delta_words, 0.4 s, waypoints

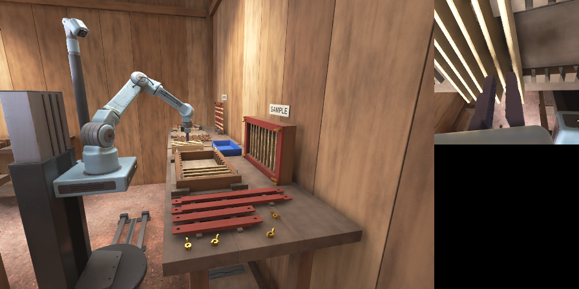R -201 289 1369, -3 99 16, 21 16 -96, 14. Base. Camera 391, 0 23 97, 100 0 0

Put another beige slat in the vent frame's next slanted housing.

R right 2 down 35 near 10 tipnear 9 tipright 2
